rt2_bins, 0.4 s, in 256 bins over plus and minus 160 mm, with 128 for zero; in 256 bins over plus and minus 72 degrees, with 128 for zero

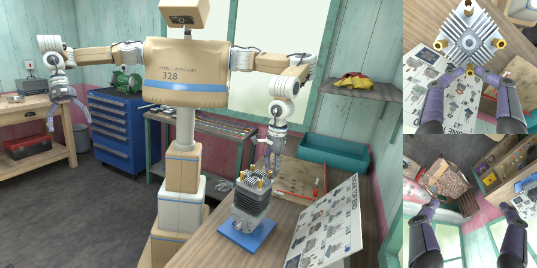R 405 -372 1212, 30 33 -89, -35 91 22, 120, tips 0 -68 146, 0 68 147. L 417 381 1102, 0 1 -100, -98 -20 0, 22, tips 0 20 146, 0 -19 147. Base. Camera 1174 189 1519, -93 -8 -36, -11 99 6

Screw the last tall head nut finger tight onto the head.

0 128 128 128 128 128 128 13 128 128 128 128 128 128 128 129 129 128 128 129 239 128 122 128 128 135 128 128 128 128
